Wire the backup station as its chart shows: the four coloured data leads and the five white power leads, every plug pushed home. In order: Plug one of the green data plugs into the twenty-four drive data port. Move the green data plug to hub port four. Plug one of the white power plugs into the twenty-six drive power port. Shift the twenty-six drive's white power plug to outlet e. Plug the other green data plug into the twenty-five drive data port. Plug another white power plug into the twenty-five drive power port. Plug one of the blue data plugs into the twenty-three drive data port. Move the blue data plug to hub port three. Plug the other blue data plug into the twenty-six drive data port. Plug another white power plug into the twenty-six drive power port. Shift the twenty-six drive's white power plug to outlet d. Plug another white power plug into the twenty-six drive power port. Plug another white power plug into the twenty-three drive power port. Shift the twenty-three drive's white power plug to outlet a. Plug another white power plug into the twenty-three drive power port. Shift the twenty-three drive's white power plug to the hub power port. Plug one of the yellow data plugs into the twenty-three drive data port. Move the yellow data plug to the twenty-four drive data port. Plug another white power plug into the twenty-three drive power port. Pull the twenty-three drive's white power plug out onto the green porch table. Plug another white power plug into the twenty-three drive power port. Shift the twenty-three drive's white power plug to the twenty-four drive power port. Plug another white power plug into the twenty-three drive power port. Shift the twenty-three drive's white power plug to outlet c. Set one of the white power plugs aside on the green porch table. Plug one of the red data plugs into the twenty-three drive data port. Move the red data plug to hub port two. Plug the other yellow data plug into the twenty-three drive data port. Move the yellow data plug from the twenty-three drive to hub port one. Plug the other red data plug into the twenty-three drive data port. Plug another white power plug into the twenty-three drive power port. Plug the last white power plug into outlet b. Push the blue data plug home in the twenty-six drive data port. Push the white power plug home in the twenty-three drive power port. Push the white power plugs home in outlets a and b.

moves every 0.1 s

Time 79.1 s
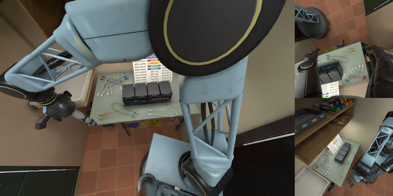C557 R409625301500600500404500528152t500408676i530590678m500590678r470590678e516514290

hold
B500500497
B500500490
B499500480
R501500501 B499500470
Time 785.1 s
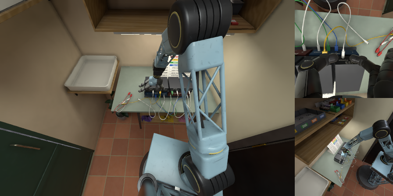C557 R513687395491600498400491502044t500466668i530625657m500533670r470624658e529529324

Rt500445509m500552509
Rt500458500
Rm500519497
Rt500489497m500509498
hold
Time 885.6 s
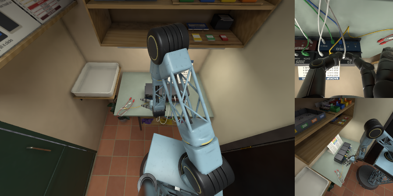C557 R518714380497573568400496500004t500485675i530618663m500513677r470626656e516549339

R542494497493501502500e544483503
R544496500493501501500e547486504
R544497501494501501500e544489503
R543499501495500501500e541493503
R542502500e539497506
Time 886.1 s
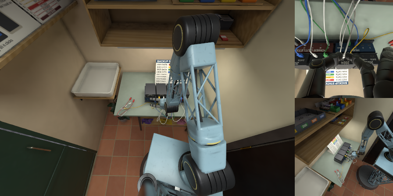C557 R538713379497579561400495501004t500485675i530618663m500513677r470626656e537543341

R543505500497500500500e537502507
R542506499e535504507
R542506498499501499500e534505507
R542505495e533506506
R542505493501500499500e532507506
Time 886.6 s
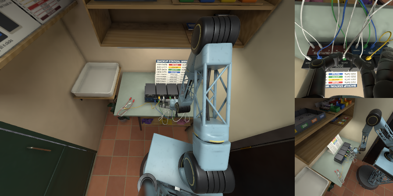C557 R559716378498581559400496502004t500485675i530618663m500513677r470626656e555545344

R540508492501499498500e530512508
R537514491502499498500
R528524491503500497500
R517535491504500497500
R509541495505499496500
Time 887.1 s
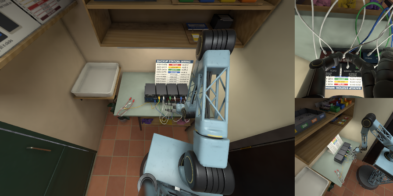C557 R576727374500578563400500501004t500485675i530618663m500513677r470626656e566558353

R506540500506499496500
R505529513507499496500
R503516524506499496500
R502506529505499496500
R501501527505499497500e494505503
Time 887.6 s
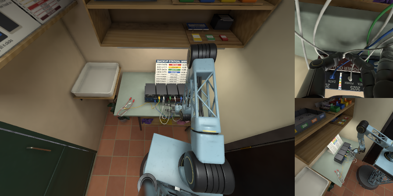C557 R578738383504571570400507499004t500485675i530618663m500513677r470626656e564578363

R501500522504499498500e498504501
R501500517503500498500e498503501
R500500510e497502501
hold
hold
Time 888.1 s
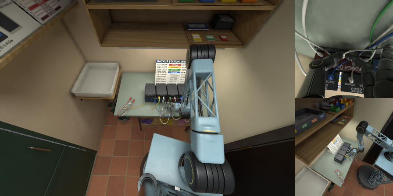C557 R578738389505569573400509498004t500485675i530618663m500513677r470627655e563579363

hold
hold
R500499506501500500500
R501498510
R501499510
R501500507
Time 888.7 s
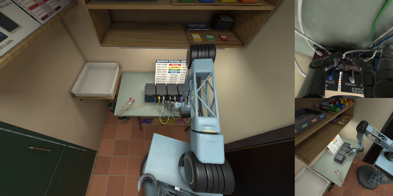C557 R578737392504568573400508498004t500485675i530618663m500513677r470627655e563578363

R500500506
R500500505
hold
hold
R501500503
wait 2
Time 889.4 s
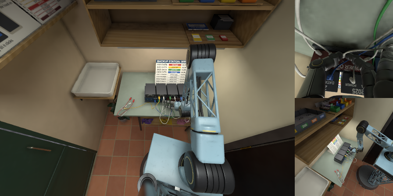C557 R578737393504568573400508498004t500485675i530618663m500513677r470627655e563578363

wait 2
R500500505
R500500507
R501500508
R501500509
R501500510
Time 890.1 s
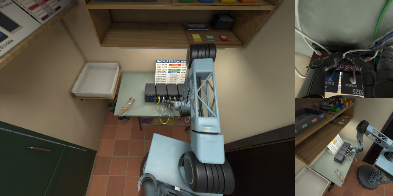C557 R578737394504568573400508498004t500485675i530618663m500513677r470627654e563578363

R500500511
R500500512501501499500
R501501511
hold
hold
R500500507
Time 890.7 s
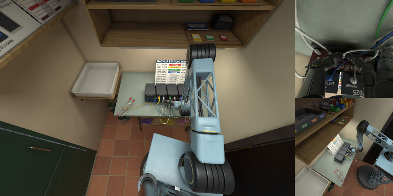C557 R578737395504568573400508497004t500485675i530618663m500513677r470628654e563578363

R500500505
R500501503
hold
hold
R500500502t500499500i500510491m500487494r500496503
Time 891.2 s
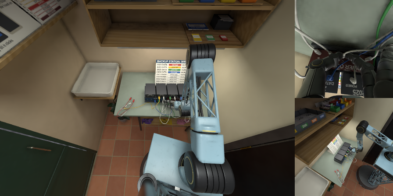C557 R578737395504568573400508497004t500485675i530618663m500513677r470628654e563578363

R500500501t500491502i500511490m500509501r500496504
Rt500490501i500510490m500510500r500496504
Rt500491501i500503497m500511501r500496503
R500499499t500496500m500509501
R500497496t500500499r500496503
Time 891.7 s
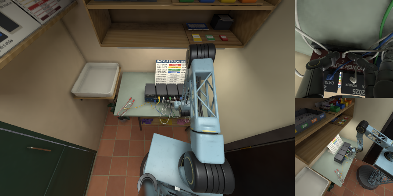C557 R578737394504568574400509498024t500476676i530624658m500523678r470624657e563578363

R500494492t500502500
R499491487m500501501
R498487481
R499485478m500498500r500501500
R499485477m500497500r500502499
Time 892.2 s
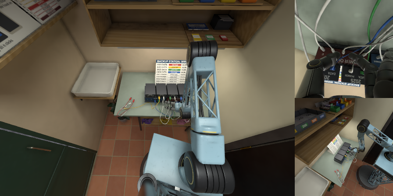C557 R578731386505568573400509498024t500477676i530623658m500524679r470624658e562574361

R499484479m500496500
R499476481496500500500e502470484
R499468482493500500500e499451474
R500463487490500500500m500498499e487441465
R500465493488500501500e476441461
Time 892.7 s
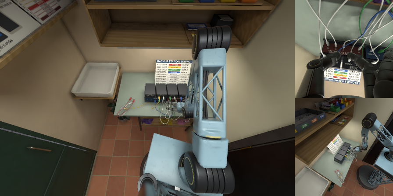C557 R577717377505575566400508497020t500478676i530623658m500521678r470624657e560556352

R499467498486500501500e476443457
R500471499484500500500
R501476500485501500500
R501486501490501500500
R501495501
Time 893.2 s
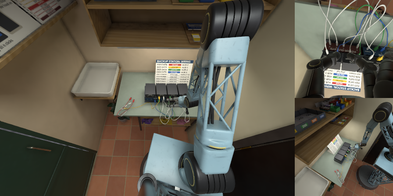C557 R577706376504587550400507496019t500478676i530623658m500520678r470624657e555533333

hold
hold
Rt500499501m500502501
Rt500486505m500514505
Rt500462507m500538506
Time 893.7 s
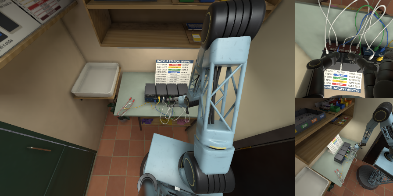C557 R577706376504587549400507496032t500472679i530623658m500527681r470624657e555533333

Rt500444503m500557502
Rt500440495m500556496
Rt500459493m500538494
Rt500477493m500518495
Rt500490496
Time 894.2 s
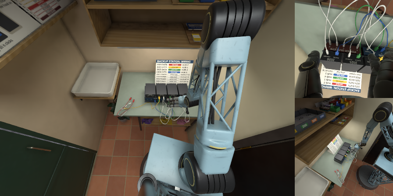C557 R577706376504587549400507496152t500410677i530623658m500589679r470624657e555533333

hold
Rt500500497m500502498
Rt500503501m500490503
Rt500526508m500480506
Rt500530509m500480506
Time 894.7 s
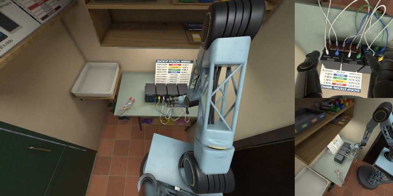C557 R577706376504587549400507496137t500418680i530623658m500578682r470624657e555533333

Rt500526507m500480504
Rt500516503m500480503
Rt500511501m500480502
Rt500509500m500480501
Rt500509500m500485500
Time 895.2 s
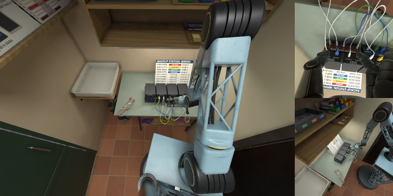C557 R577706376504587549400507496083t500442684i530623658m500549686r470624657e555533333

Rt500510499m500489499
Rt500511498m500492498
Rt500511497m500493498
Rt500512497m500494498
R496498500t500483493i500502498m500505490
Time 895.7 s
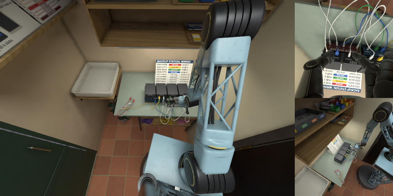C557 R577706376504587549400507496056t500457682i530623658m500537683r470624657e555533333

R487493500499501500500t500483494m500503486
R474487501498503501500t500486495m500501482
R462482503495507502500t500499497i500502498m500495484
R454480504492511503500t500507499m500492490
R448482505491513504500t500510497m500491495
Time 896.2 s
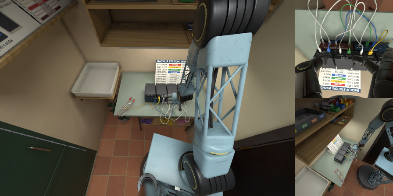C557 R561699377506591542400503508064t500446676i530622660m500532661r470624657e545526324

R444486506491514504500t500512493m500490499
R442491507491514504500t500512488m500489499
R441495508492513504500t500511485m500493500
R440498508492513504500t500510488m500495500
R438500509492514504500t500510492m500496500
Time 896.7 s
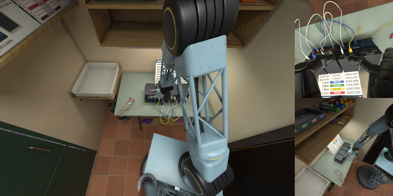C557 R531695380508596526405499532034t500464659i530622660m500521660r470624657e524524315

R435501509492515505500t500508497
R433502509493515505500t500507500
R434502508493515504500t500505501e460517496
R434502508494515504500t500507500e460518496
R434504508495515504500e464520498
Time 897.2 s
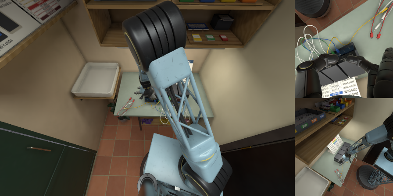C557 R497696384506599512418498557022t500474658i530622660m500518660r470624657e503532312

R436507508496515504500t500505500e466522500
R437513509496515504500t500505500e467527504
R438519510496516505500t500500499m500498499e468531507
R442527512497516505500t500504497i500500499m500492496r500498502e469536511
R447534514498515504500t500502500i500503497m500500501r500500499
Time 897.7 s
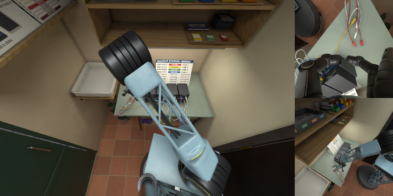C557 R465706389502600504437498578013t500478657i530620661m500514658r470624658e484546314

R455541514499514504500t500503499i500502498m500497499r500499501
R463545512500513504500t500501501i500505496m500504502r500502498
R476545508501509503500t500500501i500505496r500504496
R487542504501504502500r500503497
R496537502i500503497r500503497
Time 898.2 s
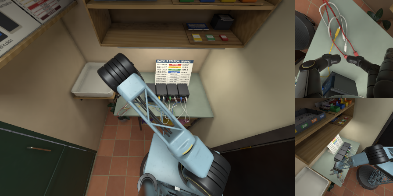C557 R450727394499600503450497587015t500479658i530624658m500517660r470622660e473568322

R501531501r500504496
R502520500i500501499
hold
hold
R501500500r500503497
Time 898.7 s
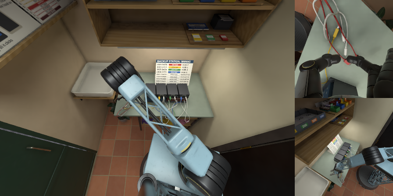C557 R450734394498600504450496587015t500479658i530625657m500518660r470622660e473574325

hold
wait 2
R500500500
R500503501
R500505501r500503497
R500506501e498506502
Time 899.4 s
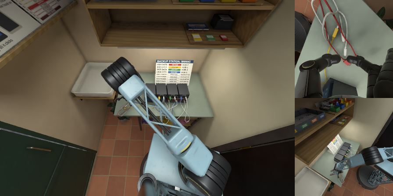C557 R450736394498600504450496587015t500479658i530625657m500518660r470621660e473575326

R500506501e498506502
R500506501500500501500r500503497e499505502
R500505502e500505503
R500505502
R500505502r500503497
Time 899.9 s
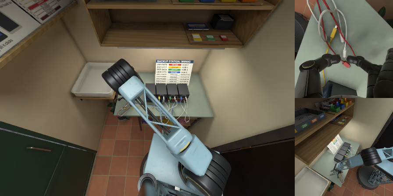C557 R450739395498600503450496587015t500479658i530625657m500518660r470619662e472577327

R500506502
R500506502r500503497
R500506501r500507494
R499505501
R499505502
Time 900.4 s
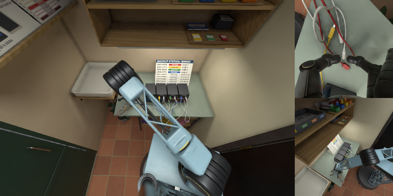C557 R450742396498600503450496587015t500479658i530625657m500518660r470622660e472580328

R500505501r500503497
R501505500
R501505500
R500505500
R500505500
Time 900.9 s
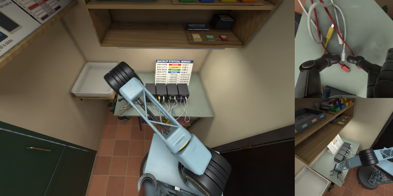C557 R449745396498600503450496587015t500479658i530625657m500518660r470624657e472583329

R500504500
R500504500
R500504500
R501505500
R501504500
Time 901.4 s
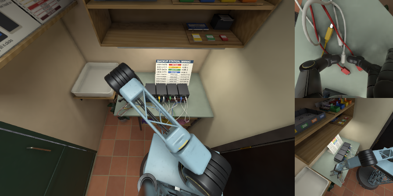C557 R449747396498600504450496587015t500479658i530625657m500518660r470624657e472584330

R501505500
R500500500
R500499500
hold
hold
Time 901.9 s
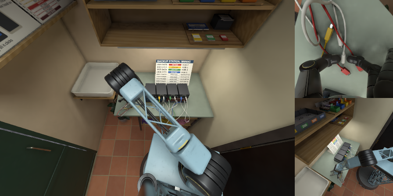C557 R449747396498600503450496587015t500480658i530625657m500518660r470625657e472584330

Rt500500501
hold
Rt500503500m500497500
Rt500505500m500495500
hold
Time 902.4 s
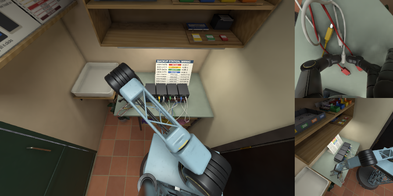C557 R449747396498600503450496587009t500482658i530625657m500515660r470624657e472584330

Rt500504500m500495500
Rt500499500m500500501
Rt500502498i500498502m500495497r500498502
R501501500t500503498i500496504r500496504
Rm500495497r500495504
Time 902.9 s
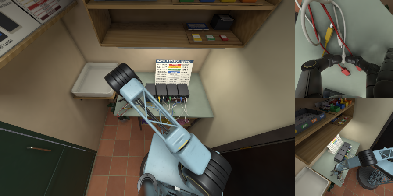C557 R449747396498600504450496587006t500484657i530623659m500513659r470623659e472584330

hold
Rr500499501
Rr500498501
Rt500502499m500496499r500499501
Rt500499500i500502498m500500499r500501499
Rt500497500i500503497m500504500r500506495
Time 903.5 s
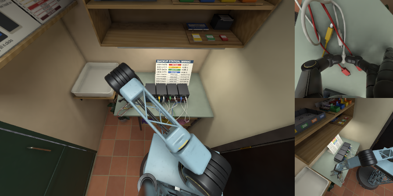C557 R450747396498600504450496587006t500484657i530621660m500513660r470619662e472584330

Ri500504496m500505501
Rt500497500m500505501
R500500500t500497501m500503501r500502498
Rt500497501m500501500
hold
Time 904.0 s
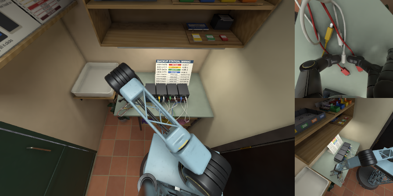C557 R449747396498600504450496587014t500480657i530625657m500518660r470624657e472584330

hold
Rt500498501
Rt500500501
Rt500504501m500496500
R500501500t500505500m500495500
hold
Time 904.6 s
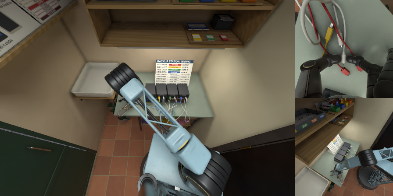C557 R449747396498600503450496587010t500482658i530625657m500515660r470625657e472584330

Rt500504500m500495500
R500500500t500500499m500498499
Rt500507496i500495504m500486492r500496504
R500501500t500511493i500493506m500481488r500493506
Rt500509495i500493506m500485491r500493506
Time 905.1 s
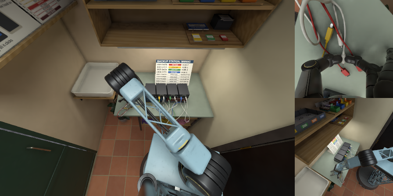C557 R449747396498600503450496587004t500484657i530621659m500511659r470622659e472585330

Rt500507497i500493505m500490495r500493505
Rt500504498i500493505m500494497r500494504
Rt500503499i500496503m500496498
R500501500i500500501m500496498r500500501
Ri500502499r500502499
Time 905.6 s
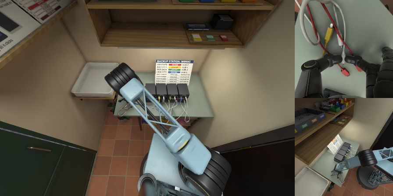C557 R449747396498600504450496587005t500484657i530614665m500512659r470615665e472584330

hold
Ri500501499r500504497
hold
Ri500502499
Rt500502499i500502498m500497498r500505496
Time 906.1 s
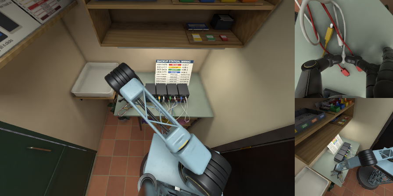C557 R449747396498600504450496587005t500484657i530617664m500512660r470618663e472584330

Rt500499500i500505496m500501500r500505496
Rt500497500i500505495m500505500r500505496
Rt500496501i500504496m500505501r500504496
Ri500505496m500505501r500503497
Rt500496501i500503497
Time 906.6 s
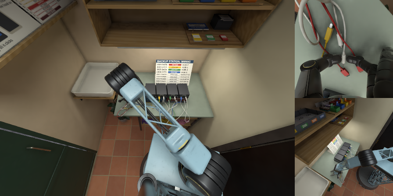C557 R449747396498600504450496587012t500482657i530617664m500517660r470623658e472585330

Rm500501500
Ri500505496
Rt500497502i500503497
hold
Rt500499502i500506494m500499500
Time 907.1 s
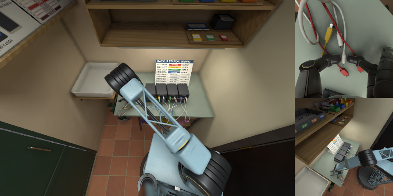C557 R449747396498600503450496587015t500480657i530617664m500518660r470624657e472585330

Rt500504501m500496500
Rm500495500
Rt500505500m500495500
Rt500504500m500495500
Rt500500499i500506495m500498499
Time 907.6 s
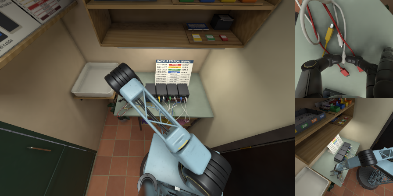C557 R449747396498600503450496587007t500483658i530619662m500514661r470624657e471585330

R500500501t500507496i500503497m500486492r500496503
Rt500514491i500499501m500476484r500493506
Rt500517490i500493505m500474482r500492506
Rt500515492i500492506m500478486r500492506
Rt500512494i500492506m500481489r500492506
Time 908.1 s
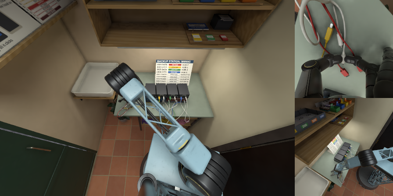C557 R449747396498600503450496587003t500485657i530616664m500511659r470616664e472585330

Rt500510495i500492505m500484491r500492505
Rt500508496m500487493r500493505
Rt500506497i500496502m500490495r500495503
R500500500500500500500t500504498i500499501m500494497r500499501
R500498500t500503499i500502499m500495498r500502499
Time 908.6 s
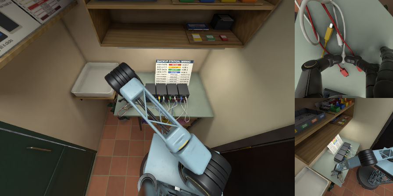C557 R449747396497600504450495587004t500484658i530611668m500511660r470610668e472584330

R501496499i500504497r500504497
R501491499i500505497r500505497
R500486500i500504497m500494497r500504497
R500481500i500503498r500503498
R501479500i500502498
